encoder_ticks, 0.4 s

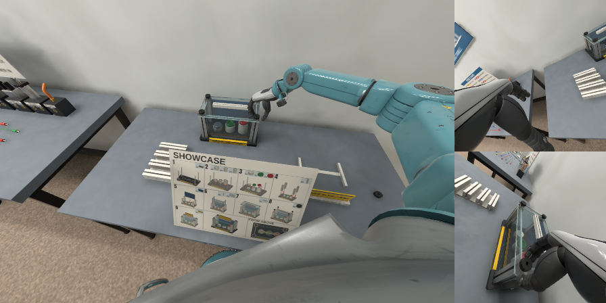R joints 81 57 -84 79 90 -47 -12, 585 -334 963, -1 -1 -100, 85 52 -1, 36, tips 15 21 124, 24 72 125, 7 72 125. L joints 67 70 -18 118 77 -105 34, 423 377 1213, 0 0 -100, -100 0 0, 96, tips 15 12 123, 21 -106 124, 4 -106 125. Torso joints 342. Base. Head -20 52. Camera 127 -26 1391, 58 -21 -79, -34 -94 0
2973,2696,1096,2949,3077,1514,1907,36,15,21,124,24,72,125,7,72,125,2809,2844,1844,3395,2926,854,2435,96,15,12,123,21,-106,124,4,-106,125,342,0,0,2048,1822,2639

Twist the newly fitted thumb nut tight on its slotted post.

2954,2553,1204,2623,3333,1239,1250,36,15,21,124,24,72,125,7,72,125,2809,2844,1844,3395,2927,854,2435,96,15,12,123,21,-106,124,4,-106,125,342,0,0,2048,1822,2639
